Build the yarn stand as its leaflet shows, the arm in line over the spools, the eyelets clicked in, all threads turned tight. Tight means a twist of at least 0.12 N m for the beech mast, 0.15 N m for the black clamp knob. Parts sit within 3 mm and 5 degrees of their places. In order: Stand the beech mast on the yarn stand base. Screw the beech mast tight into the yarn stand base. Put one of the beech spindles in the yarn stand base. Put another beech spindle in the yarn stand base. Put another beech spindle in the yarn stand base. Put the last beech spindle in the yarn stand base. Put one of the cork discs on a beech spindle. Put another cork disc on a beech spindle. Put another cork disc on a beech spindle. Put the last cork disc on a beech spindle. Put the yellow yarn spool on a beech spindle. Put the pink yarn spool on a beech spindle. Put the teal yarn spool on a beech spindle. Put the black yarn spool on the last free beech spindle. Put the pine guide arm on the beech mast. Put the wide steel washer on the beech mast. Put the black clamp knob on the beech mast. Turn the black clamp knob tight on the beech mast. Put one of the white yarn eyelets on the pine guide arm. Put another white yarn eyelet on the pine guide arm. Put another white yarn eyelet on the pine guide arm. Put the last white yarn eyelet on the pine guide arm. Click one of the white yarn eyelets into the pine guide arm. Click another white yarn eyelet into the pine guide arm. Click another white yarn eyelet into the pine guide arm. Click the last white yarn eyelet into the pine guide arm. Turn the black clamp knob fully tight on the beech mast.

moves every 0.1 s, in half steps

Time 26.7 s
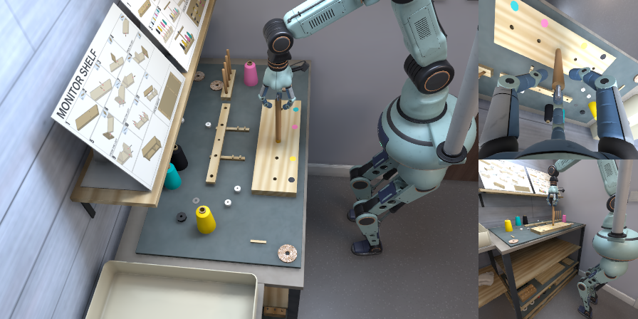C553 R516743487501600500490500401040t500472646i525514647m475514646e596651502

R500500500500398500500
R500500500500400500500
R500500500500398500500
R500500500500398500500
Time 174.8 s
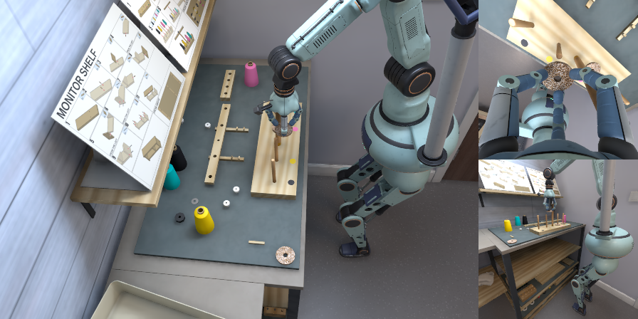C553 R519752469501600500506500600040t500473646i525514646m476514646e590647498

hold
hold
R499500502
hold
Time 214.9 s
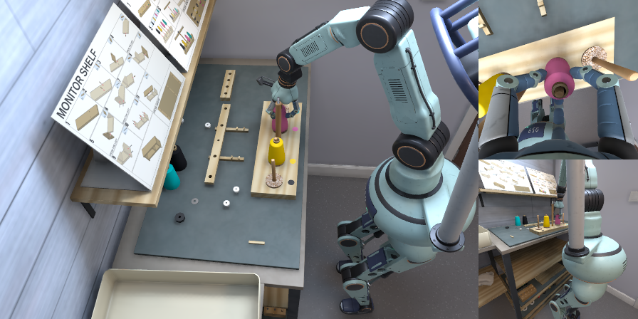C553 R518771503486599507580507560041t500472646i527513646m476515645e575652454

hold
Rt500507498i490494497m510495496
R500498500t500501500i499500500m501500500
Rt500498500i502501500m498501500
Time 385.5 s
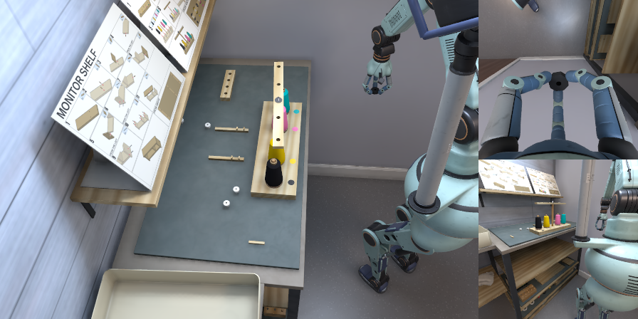C553 R616795549503600495423506563027t500479646i519511646m481511646e632661503

R526412510499464502500
R526412510501464503500
R527412509501464503500
R527410509500462500500
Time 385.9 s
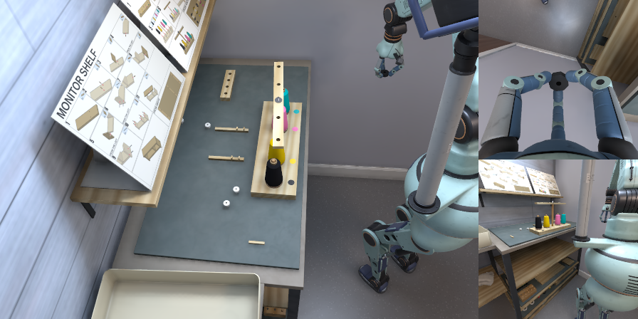C553 R622773552502600496407503536027t500479646i519511646m481511646e639652491

R529412509500462500500
R530412508501464503500
R532412507501464503500
R532410507500464500500
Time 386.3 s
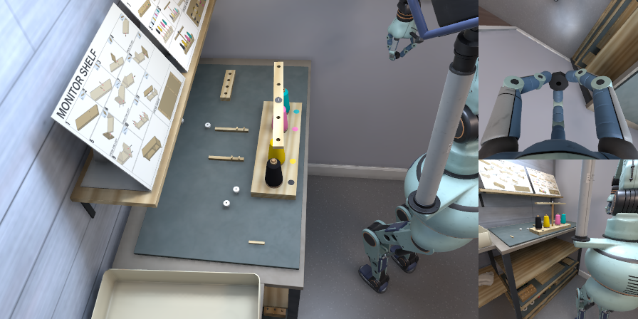C553 R629753554501600498400501509027t500479646i519511646m481511646e644647481

R534412508500464500500
R534412508502462501500
R533414505502464501500
R535414506500464500500
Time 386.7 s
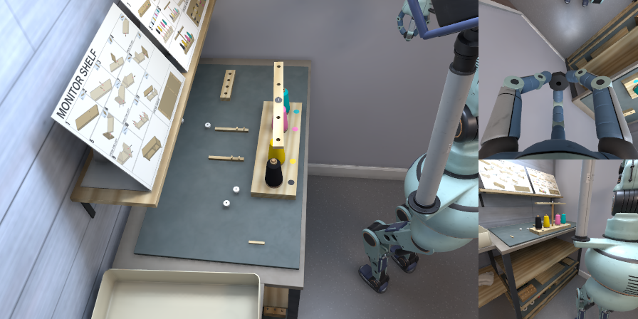C553 R636733555500600499402500481027t500479646i519511646m481511646e646644473

R535416506500464500500
R527432504503472499500
R520450501501480498500
R511474501500488500500
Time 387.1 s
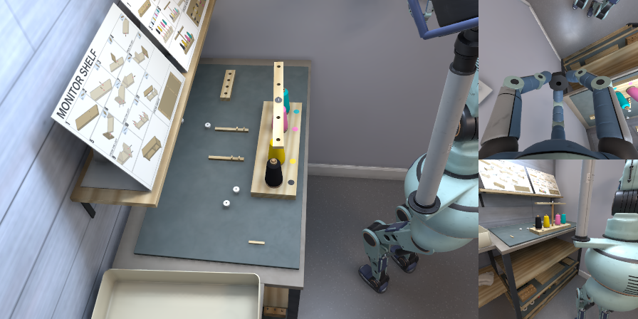C553 R642719556500600500408500461027t500479646i519511646m481511646e648644470

hold
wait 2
R500500500
hold
B501501502
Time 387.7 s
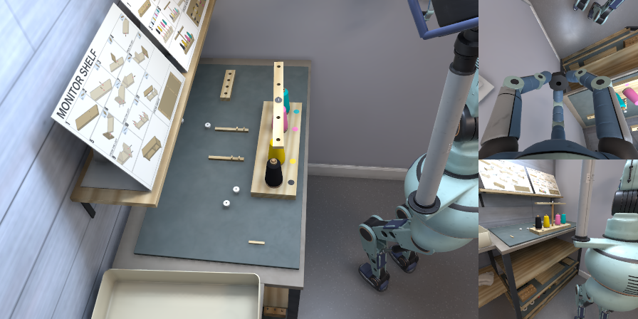C553 R643717556500600500409500458027t500479646i519511646m481511646e648644470

B502503509
B503506519
B505510529
B508514538
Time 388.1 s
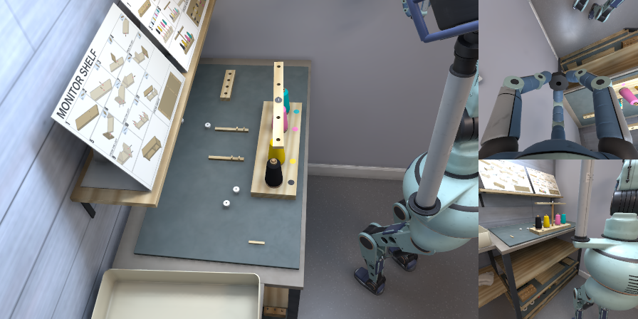C553 R635717556500600500412500453027t500479646i519511646m481511646e644644469

B509517547
B510519555
B511521561
B512523567
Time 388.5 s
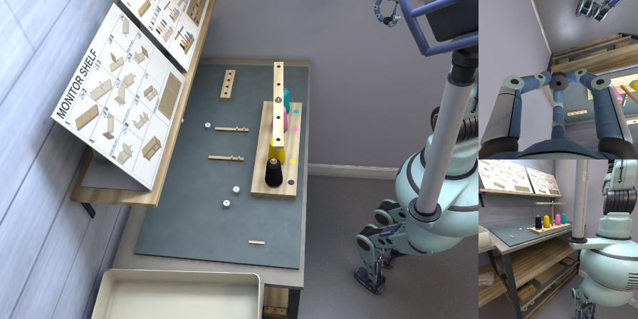C553 R609717551500600500421500439027t500479646i519511646m481511646e632644467

B513526573
B514527576
B514528579
B514528579
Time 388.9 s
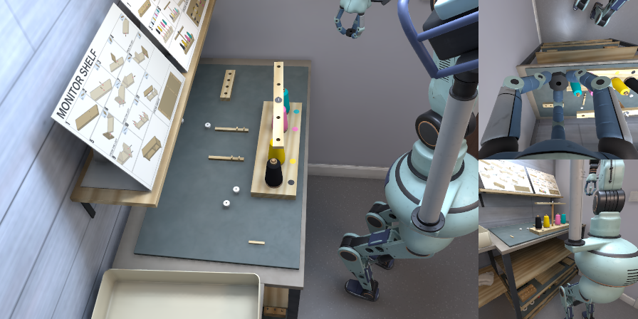C553 R575717537500600500437500423027t500479646i519511646m481511646e617644461

B514528579
B514527578
B513526574
B512524569
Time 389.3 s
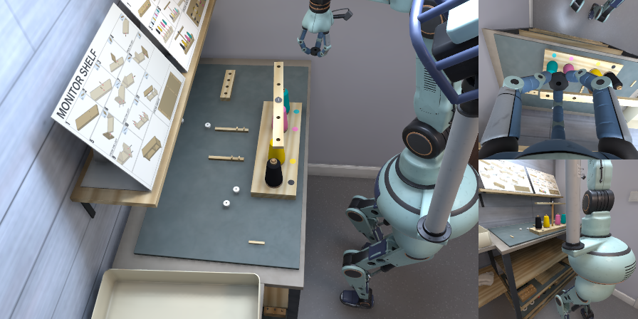C553 R544717515500600500457500410027t500479646i519511646m481511646e603644451

B512523566
Ri476484485m525487485 B511520558
B509518552
B508515544
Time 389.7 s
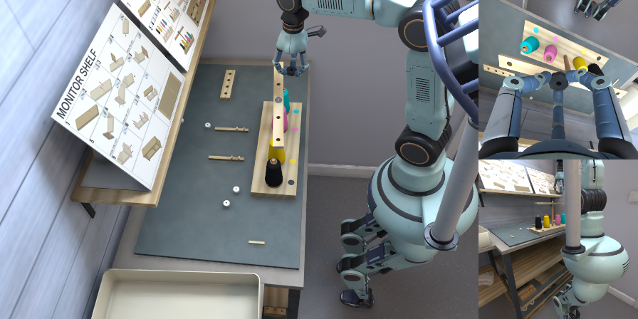C553 R526717496500600500472500404027t500479646i519510646m482511646e594644441

B507512535
B505509525
B503506516
Rt500516492i478487487m522487487
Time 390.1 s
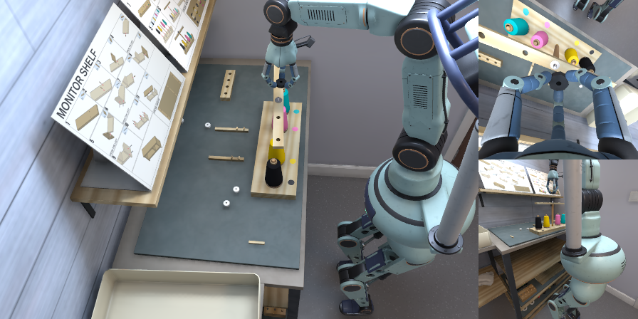C553 R517717483500600500482500402027t500479646i519510646m482511646e591644436

Rt500513494i482490490m517490491
hold
hold
hold
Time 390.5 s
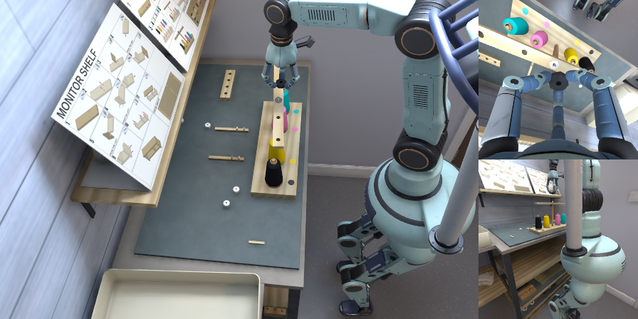C553 R517717482500600500482500402027t500479646i519511646m481511646e591644436

R492518503
R484538506498500499500
R481544507499500497500
R482540505
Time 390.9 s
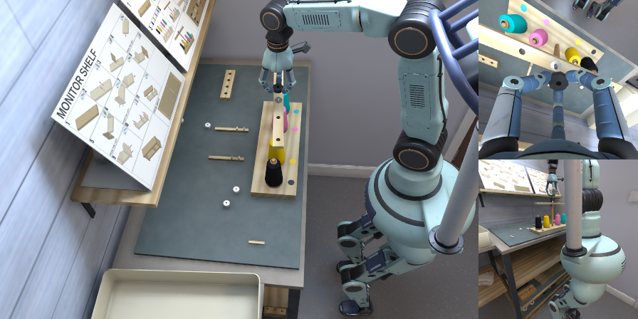C553 R515724483501600499482500402027t500479646i519511646m481511646e587645438

R490524502
R497508501500500500500
hold
hold
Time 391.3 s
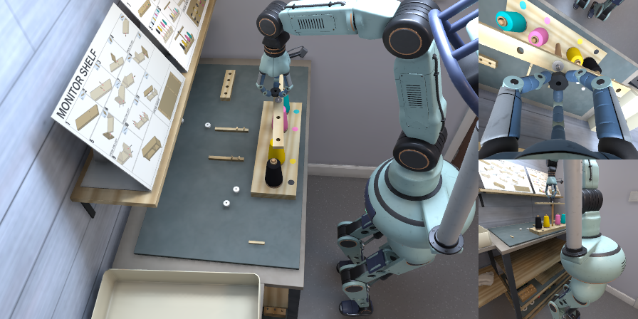C553 R513727483501600500482500402027t500479646i519511646m481511646e585645439

R510506503
R517512506
R513512506
R505512503
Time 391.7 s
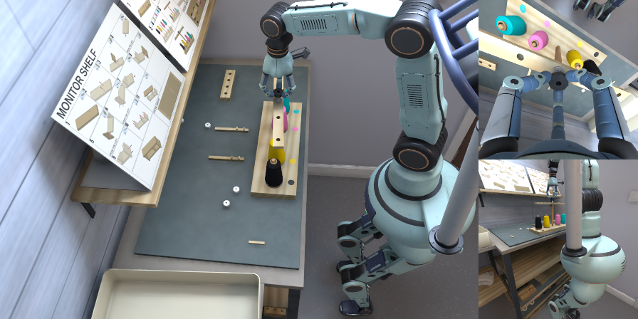C553 R516729484501600499482500402027t500479646i519511646m481511646e586645439

hold
R500502500
hold
hold
R500504500
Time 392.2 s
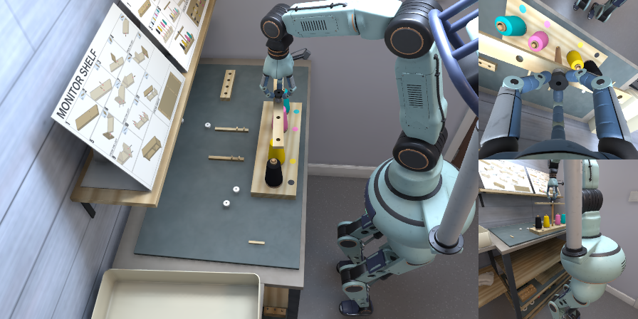C553 R516730484501600500482500402027t500479646i519511646m481511646e586645439

R500510500
R500512500
R500512500
R500508500
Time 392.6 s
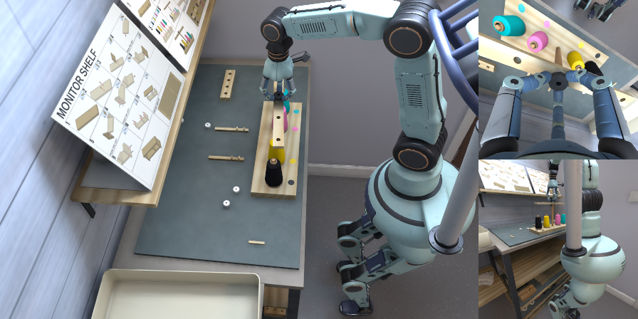C553 R516732484501600500482500402027t500479646i519511646m481511646e586645439

R500504500
Rt500514494i482488490m519489490
hold
R500500500500508500500t500517492i479487487m522487487
R500502500500544500500t500520490i475485484m525486484
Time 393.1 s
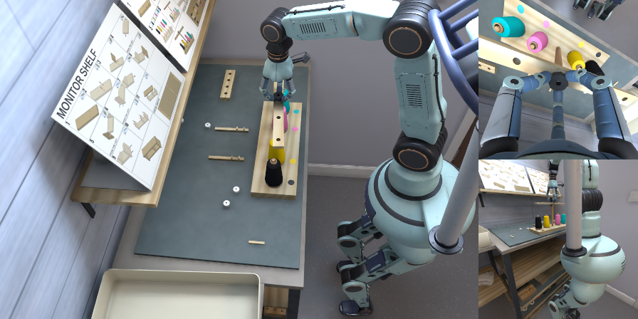C553 R516732484501600500480500402027t500479646i519510646m481511646e586645440

R500502500500584500500m526485484
R500502500500604500500t500522489i473484483m527484483
R500504500500606500500t500524487i470483480m530483480
R502506501500608500500t500526485i468482477m532482477
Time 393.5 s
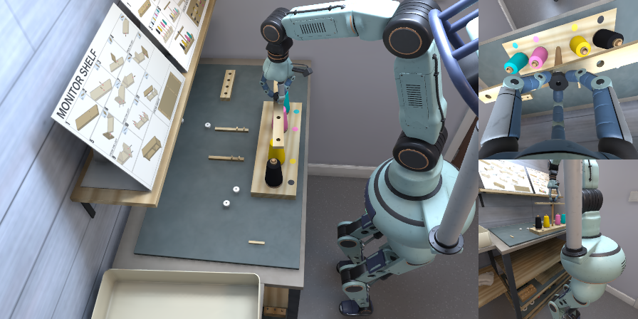C553 R516733484501600499415500448026t500479646i519510645m482511646e585645440

R500506500500604500500
R500506500501606498500
R500506500501608498500
R500506500500606500500
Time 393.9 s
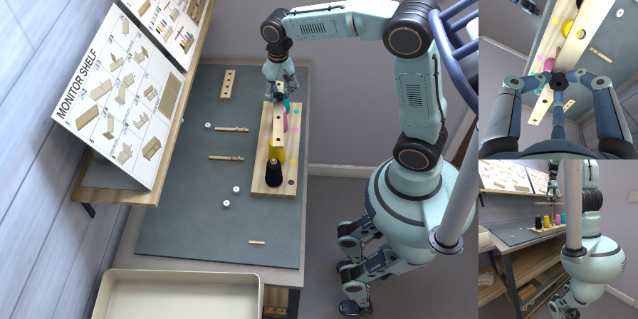C553 R516733484501600500403501526026t500480645i519510645m482511646e585645440

R500506500500606500500
R499506502500606500500
R499506502500604500500
R499506502500608500500
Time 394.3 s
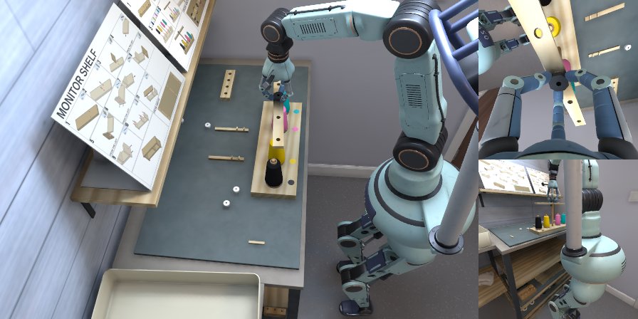C553 R516733484501600499443501582026t500480645i519510645m482511646e585645440

R499506502501606498500
R499506502501606498500
R499506502500606500500m531481478
R501506503500608500500
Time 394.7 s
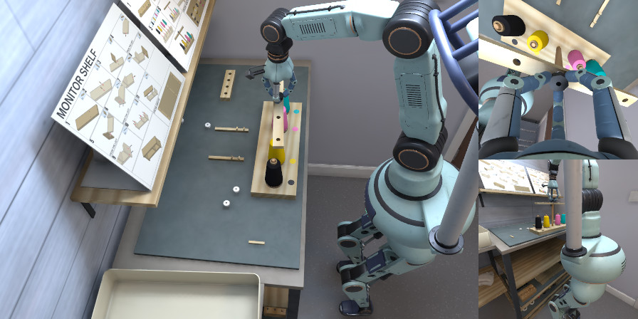C553 R516733484501600499530501595026t500480645i519510645m482511646e585645440

R501506503501608498500
R501506503501606498500
R502506501500608500500
R502506501500608500500
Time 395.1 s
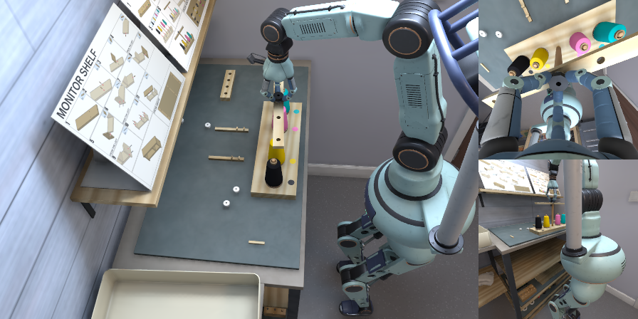C553 R516733484501600499590500544026t500480645i519510645m481510646e585645440

R501506503501604498500
R502506501501608498500
R502506501501598498500
R502506501501560498500
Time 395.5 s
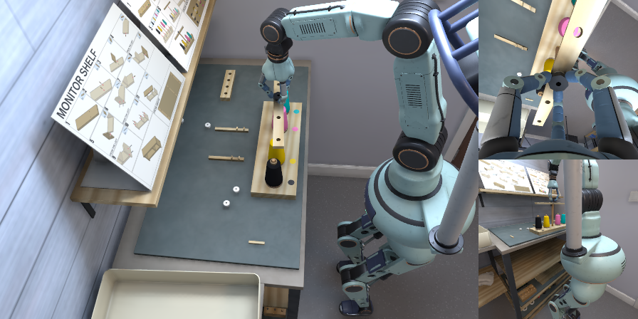C553 R516733484501600499596499471026t500480645i519510645m481510646e585645440

R502506501500520500500
R502506501500504500500
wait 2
R502504501t500520490i475486484m525485484
R502502501t500507497i491495496m509495496
Rt500499500i501500500m499500500
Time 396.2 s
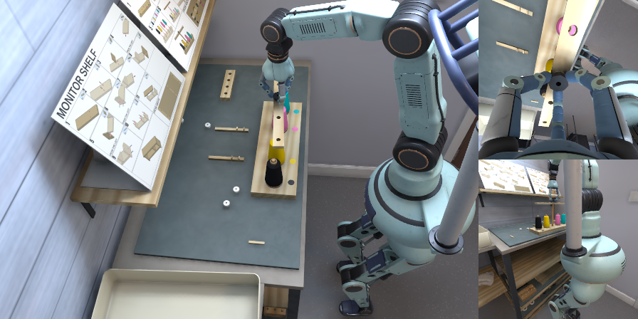C553 R516733484501600499594499467026t500479645i519511645m481510646e585645440

R502502501500492500500t500497500i503501500m498502500
R500500500500456500500t500496500i504502500m496502500
R500500500500416500500t500491500i508505500m493505500
R500500500500400500500t500491501i507504501
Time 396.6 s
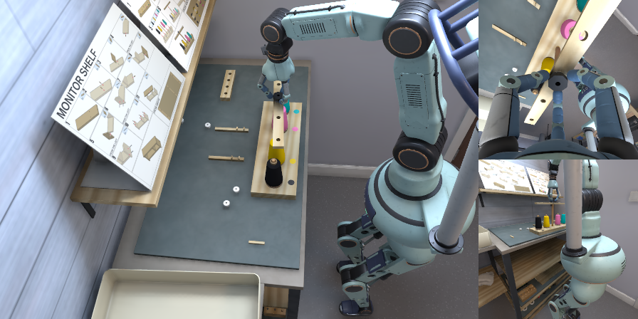C553 R516733484501600499600499499037t500474646i523513645m477512646e585645440

R500500500500400500500t500494501i505503501
R500500500498400499500
R500500500498400499500
R500500500499398502500
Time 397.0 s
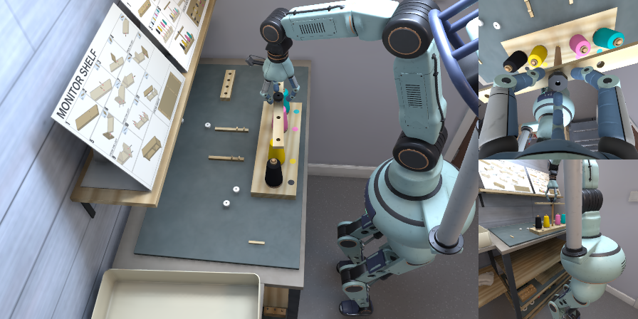C553 R516733484501600499573499569048t500468647i527516646m472516646e585645440

R500500500499398502500
R500500500500398500500
R500500500500398500500
R500500500498398499500
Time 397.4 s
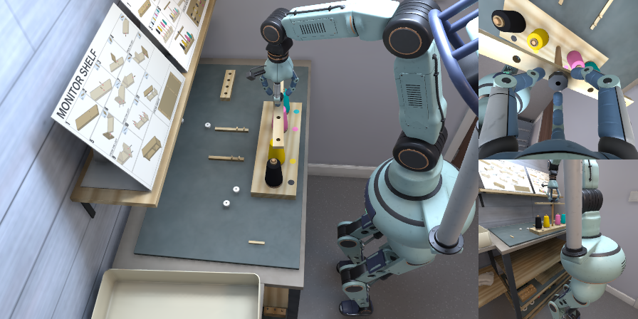C553 R516733484501600500514500599048t500468647i527516646m472516646e586645440

R500500500498398499500
R499500502500398500500
R500500500500400500500
R500500500498400499500
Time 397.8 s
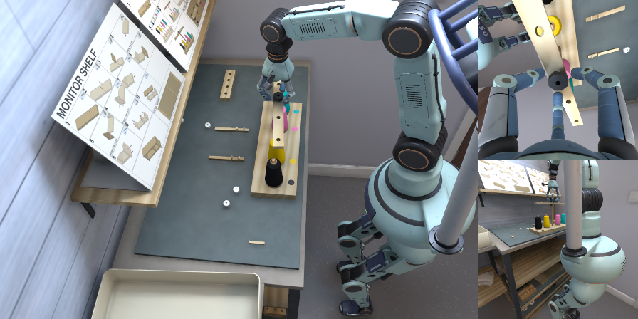C553 R516733485501600500440501580048t500468647i528516646m472516646e585645440

R500500500497400501500
R500500500499400502500
R500500500500400500500
R500500500500398500500
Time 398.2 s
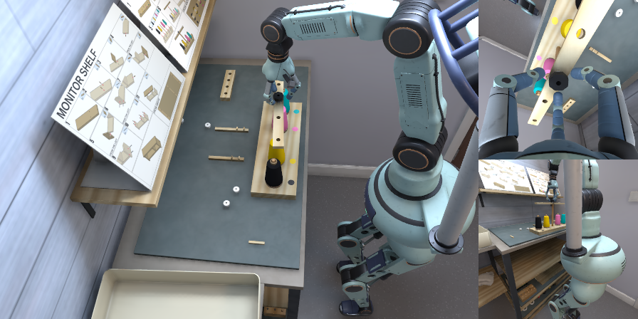C553 R516733484501600499400501507048t500468647i528516646m472516646e585645440

R500500500500398500500
R500498500500398500500
R500498500500398500500
R500500500500398500500
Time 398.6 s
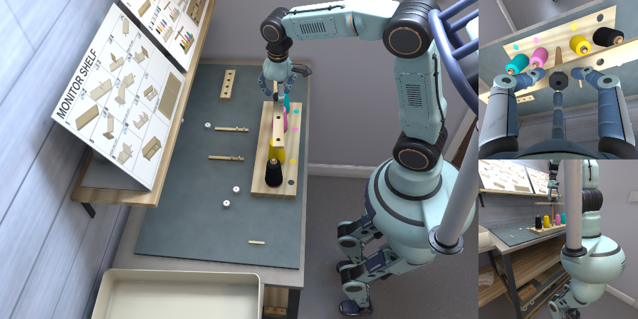C553 R516733484501600499424500435048t500468647i528516646m472516646e585645440

R500500500498398499500
R500500500498400499500
R500500500500400500500
R500500500499400502500
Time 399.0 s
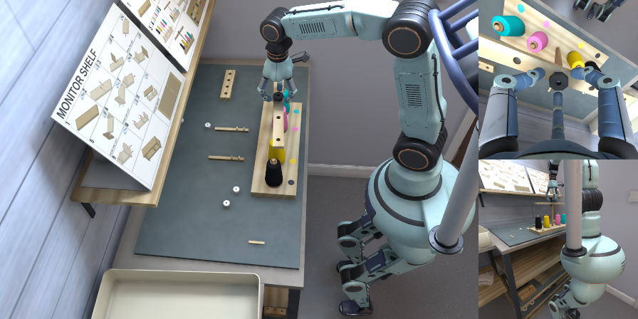C553 R516733484501600499492499400048t500468647i528516646m472516646e585645440

R501500498499400502500
R502500501500398500500
R500500500500406500500
R500500500500442500500
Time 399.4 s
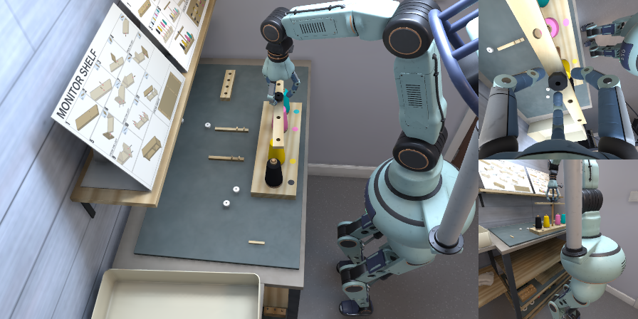C553 R516732484501600499555499417048t500468647i528516646m472516646e585645440

R500500500500480500500
hold
hold
Rt500506500i495498500m504498500
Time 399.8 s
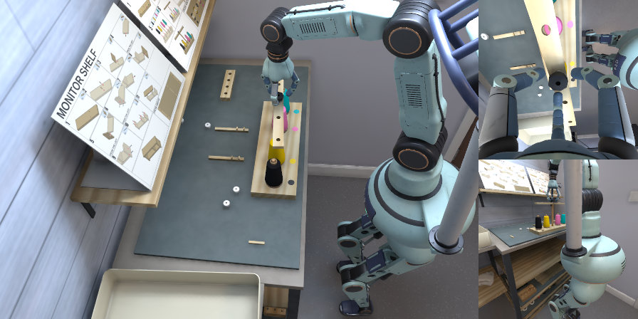C553 R516732484501600499569499427048t500468647i527516646m472516646e585645440

Rt500512500i490494500m510495500
Rt500512500
Rt500505500i492495500m509495500
Rt500500499m501500500
Rt500511495i488493494m512493494
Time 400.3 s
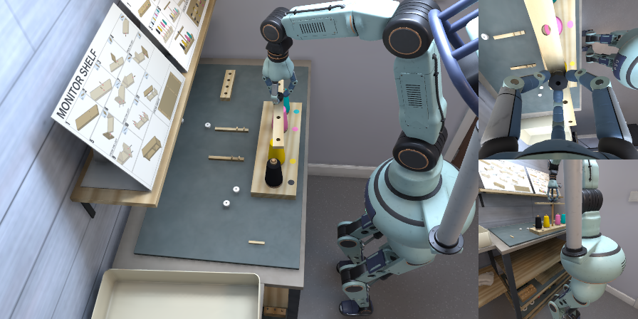C553 R516732484501600499569499427030t500477647i519511647m479512647e585645440

Rt500522489i476487484m524486485
Rt500526487i472484480m529483481
R500500500500508500500t500520490i477487485m524486485
R500500500500544500500m524486486
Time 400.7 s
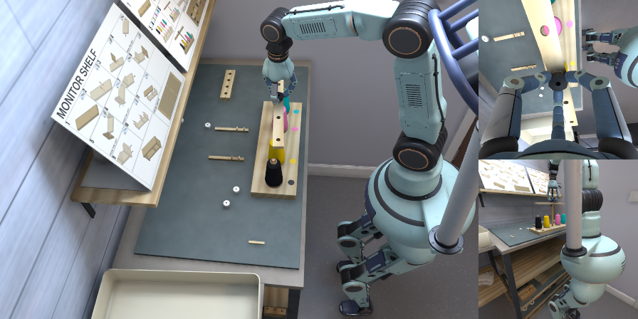C553 R516733484501600499564499423026t500479646i518510646m481511646e585645440

R500500500500582500500
R500502500500598500500
R500502500500600500500t500522489i474485483m527484483
R500502500501600498500t500525487i471483480m529482480
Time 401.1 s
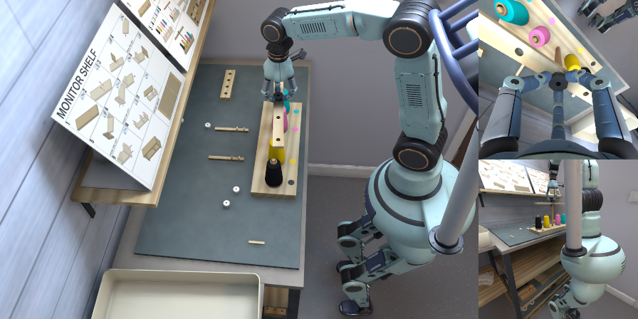C553 R516733484501600499505499400026t500479646i518510646m481512646e585645440

R500504500501602498500t500527485i468481476m532480476
R498504499500602500500
R498504499500600500500
R499504502501602498500i468482476m531480477
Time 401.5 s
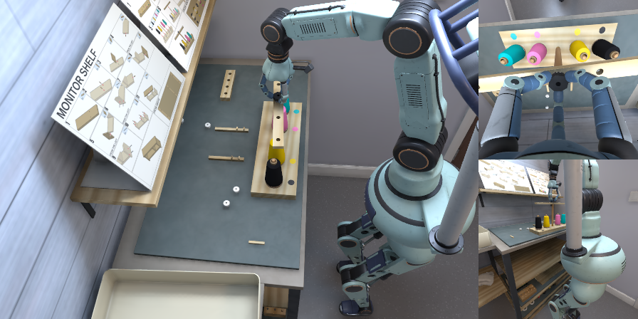C553 R516733484501600499433500425026t500480646i518510646m481511645e585645440

R499504502501602498500
R499504502500602500500
R499504502500600500500
R499502502500600500500
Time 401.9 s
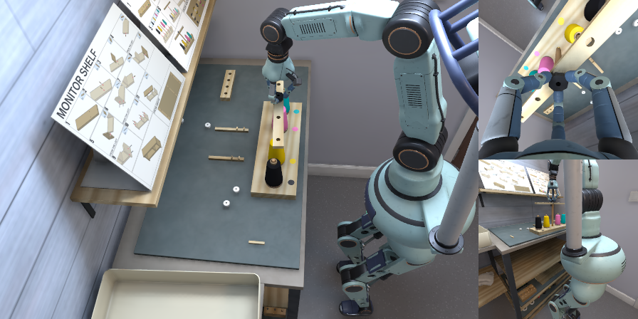C553 R516733484501600499400501503026t500480646i518510646m481511645e585645440

R499502502502602501500
R499504502503602499500
R499504502501600498500
R499502502500602500500
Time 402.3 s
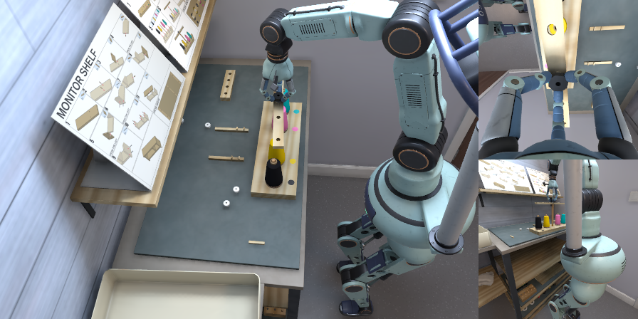C553 R516733484501600499424502565026t500479646i518510646m481511645e585645440

R501502503500602500500
R501504503500600500500
R501504503502600501500
R501502503503600499500
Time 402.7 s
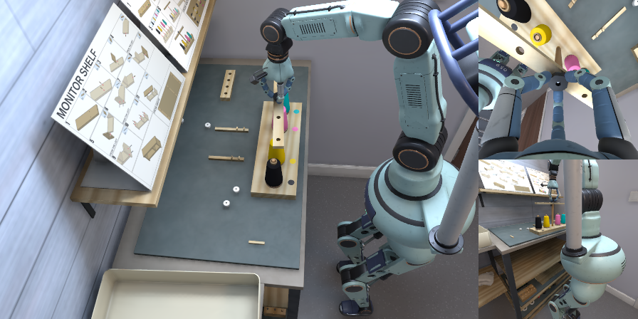C553 R515733484501600499500501600026t500479646i518510646m481511645e585645440

R502502501501602498500
R502504501500602500500
R502504501500602500500
R502502501501602498500
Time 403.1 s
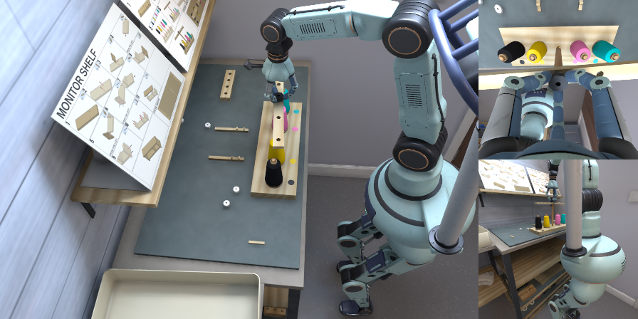C553 R515733484501600499563500578026t500479646i518510646m481511645e585645440

R502502501501602498500
R502504501500600500500
R502504501500602500500
R500502500501602498500
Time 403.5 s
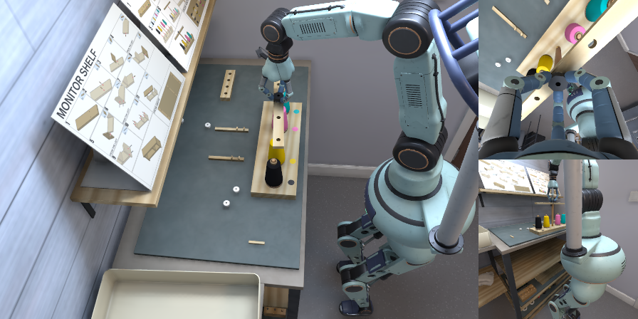C553 R516733484501600499600499502026t500479646i518510646m481511645e585645440

R500502500501594498500
R500504500501558498500
R500502500500522500500
R500502500
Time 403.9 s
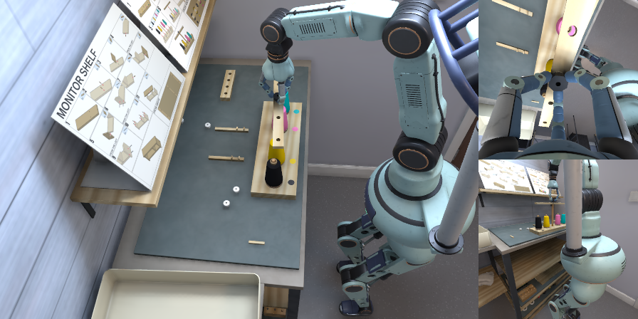C553 R516733485501600499594499466026t500480646i518510646m481511645e585645440

hold
Rt500521490i475486484m525484485
Rt500507497i491495496m509494496
R500500500t500499500i501500500m499500500
Rt500497500i502501500m498501500
R500498500500492500500t500495500i504502500m496502500
R500498500500456500500t500491500i508505500m492505500
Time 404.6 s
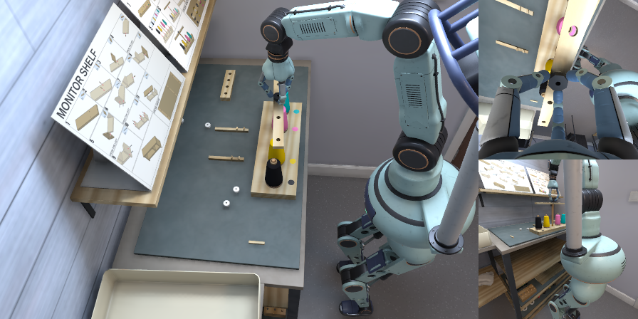C553 R516733485501600499596499473034t500475646i521512646m478513646e585645440

R500500500500418500500t500491500i508505500m492505500
R500500500500402500500t500495500m496503500
R500500500500398500500i502501500
R500500500500398500500
